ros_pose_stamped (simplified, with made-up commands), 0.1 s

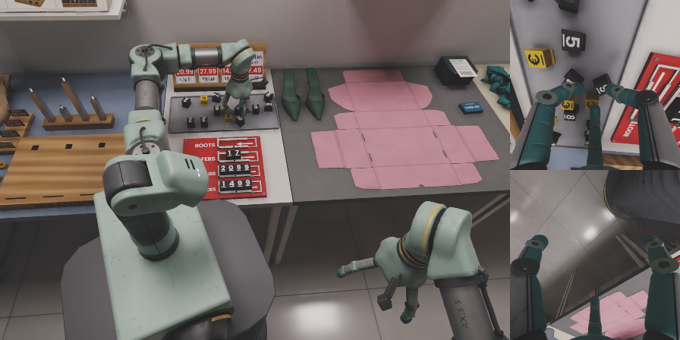R 413 -184 255, 0 0 -100, 0 100 0, 142, tips 0 -82 147, 71 41 147, -71 41 147. L 385 551 60, -3 0 -100, 36 -93 -1, 36, tips 0 26 147, 23 -13 147, -22 -13 146. Base. Camera 76 -241 915, 25 50 -83, 92 -39 4
right_pose: {position: {x: 0.4125, y: -0.1840, z: 0.2549}, orientation: {x: 0.000, y: -1.000, z: 0.000, w: 0.001}}
right_gripper: {position: 0.1421}
right_thumb: {thumb_x: 0.0000, thumb_y: -0.0818, thumb_z: 0.1467}
right_index: {index_x: 0.0707, index_y: 0.0408, index_z: 0.1467}
right_middle: {middle_x: -0.0707, middle_y: 0.0408, middle_z: 0.1467}
left_pose: {position: {x: 0.3851, y: 0.5506, z: 0.0605}, orientation: {x: -0.983, y: -0.184, z: 0.015, w: 0.003}}
left_gripper: {position: 0.0359}
left_thumb: {thumb_x: 0.0000, thumb_y: 0.0260, thumb_z: 0.1467}
left_index: {index_x: 0.0229, index_y: -0.0131, index_z: 0.1470}
left_middle: {middle_x: -0.0221, middle_y: -0.0127, middle_z: 0.1463}
base: {forward: 0.0000, left: 0.0000, turn_left: 0.000}

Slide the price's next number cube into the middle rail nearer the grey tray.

right_pose: {position: {x: 0.4124, y: -0.1844, z: 0.2548}, orientation: {x: 0.000, y: -1.000, z: 0.000, w: 0.001}}
left_pose: {position: {x: 0.4009, y: 0.5875, z: 0.0595}, orientation: {x: -0.950, y: -0.311, z: -0.001, w: 0.001}}
left_gripper: {position: 0.0354}
left_thumb: {thumb_x: 0.0000, thumb_y: 0.0258, thumb_z: 0.1466}
left_index: {index_x: 0.0229, index_y: -0.0132, index_z: 0.1470}
left_middle: {middle_x: -0.0215, middle_y: -0.0126, middle_z: 0.1463}
base: {forward: -0.0001, left: 0.0002, turn_left: 0.000}
